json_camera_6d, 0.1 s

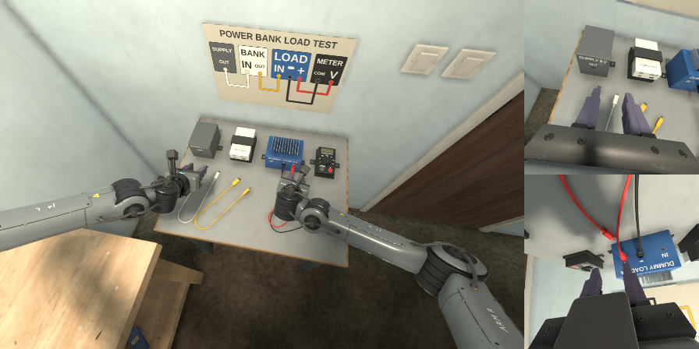R 121 20 797, 25 -31 92, -94 -30 15, 36. L -220 -19 757, 14 -36 92, 98 17 -9, 36. Base. Head 0 62. Camera 809, 0 -47 -88
{"right": {"position": [0.121, 0.020, 0.797], "rotation": [-0.225, 0.905, 0.362, -0.943, -0.296, 0.154], "gripper": 0.036}, "left": {"position": [-0.220, -0.019, 0.757], "rotation": [0.124, -0.918, -0.378, 0.982, 0.169, -0.088], "gripper": 0.036}, "base": [0.000, 0.000, 0.000], "head": [0.002, 1.084]}

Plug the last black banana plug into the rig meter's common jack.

{"right": {"position": [0.153, 0.053, 0.781], "rotation": [-0.300, 0.876, 0.377, -0.895, -0.395, 0.206], "gripper": 0.036}, "left": {"position": [-0.220, -0.019, 0.757], "rotation": [0.124, -0.917, -0.378, 0.982, 0.169, -0.087], "gripper": 0.036}, "base": [0.000, 0.000, 0.000], "head": [0.001, 1.084]}
